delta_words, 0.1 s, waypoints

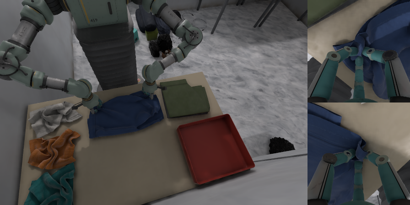R -319 879 385, 0 100 0, -10 0 99, 11, tips 0 -15 147, 8 5 148, -14 7 148. L 15 878 490, 0 100 0, 27 0 -96, 8, tips 0 16 145, 10 -4 146, -9 -4 145. Base. Camera 897, 4 90 44, 100 -5 0

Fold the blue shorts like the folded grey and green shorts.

R left 1 down 3 away 1 tipaway 0 close 8t500521488i472483478m528485481 L down 3 tipaway 1 tipright 1 open 12t500477486i468516473m529515476 B500500500
